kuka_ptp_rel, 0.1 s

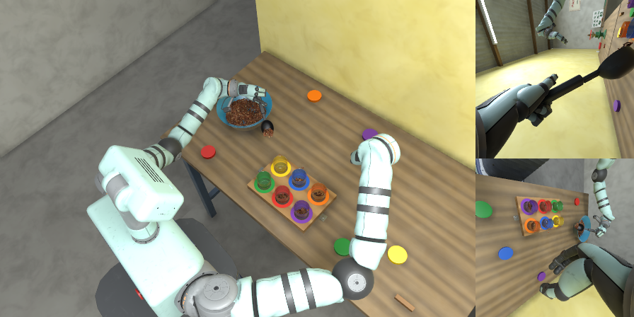R joints 82 54 -41 77 120 -104 -50, 618 -214 328, 61 -20 -77, -23 88 -41, 26, tips 13 20 104, 17 59 105, 4 59 105. L joints 41 28 13 66 120 -73 -84, 661 270 202, 77 -41 -48, -3 74 -68, 0, tips 55 -80 66, 19 -34 51, 4 -35 46. Torso joints 266. Base. Camera 58 -500 1292, 26 49 -83, 76 -63 -13

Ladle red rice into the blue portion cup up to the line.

R: GRIP(26.0)
L: PTP_REL {A1 1.21, A2 -2.35, A3 -1.90, A4 -0.12, A5 -0.92, A6 0.32, A7 -0.13}
